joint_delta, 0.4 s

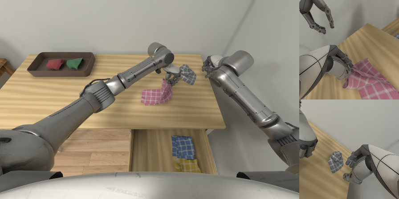R joints 21 44 -24 118 21 -76 43, 645 -314 1018, 17 0 -99, 99 0 17, 28, tips 15 29 134, 25 73 136, 7 73 135, -11 73 131. L joints 56 6 -47 71 61 -74 -31, 645 -126 927, 0 10 -100, -3 99 10, 0, tips 18 -48 132, 25 -62 135, 7 -60 134, -11 -57 131. Torso joints 834. Base. Head 0 56. Camera 128 -2 1520, 56 0 -83, 0 -100 0

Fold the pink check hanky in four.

R515516516477532512482499t500500500i500500501r500500500 L511467483445479520514500t500492497i499506498m500501500r500500500 B500500500
